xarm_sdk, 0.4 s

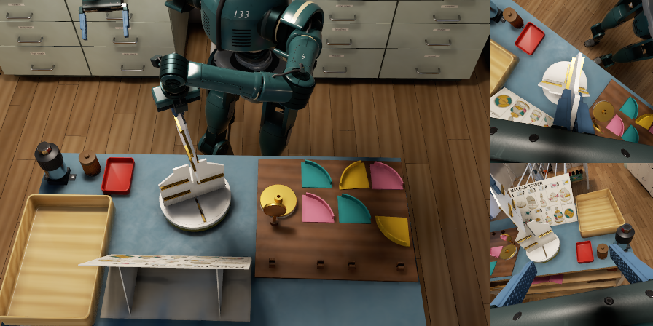R 358 -260 406, 66 51 -56, 60 -80 -2, 110. L 473 98 408, -15 -20 -97, -82 57 1, 5. Base. Camera 1139 787 1527, -46 -33 -82, -56 83 -2
right.set_servo_cartesian([357.9, -260.3, 406.5, -177.8, -56.0, 35.1])
right.set_gripper_position(850)
left.set_servo_cartesian([473.3, 98.4, 408.2, 179.6, -14.7, -124.9])
left.set_gripper_position(37)
base.move(0.0, 0.0, 0.0)

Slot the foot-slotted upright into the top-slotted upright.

right.set_servo_cartesian([357.9, -260.4, 406.4, -177.8, -56.0, 35.1])
left.set_servo_cartesian([479.8, 104.0, 386.1, 179.9, -15.1, -125.5])
left.set_gripper_position(0)
